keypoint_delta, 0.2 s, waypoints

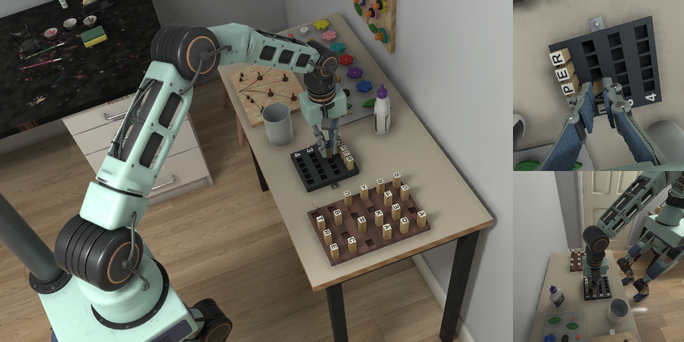R -4 1072 936, 0 100 -2, -95 0 -31, 13. Base. Camera 1126, -13 76 63, 99 17 0

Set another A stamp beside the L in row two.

R501502499493499500503499504 B500500500
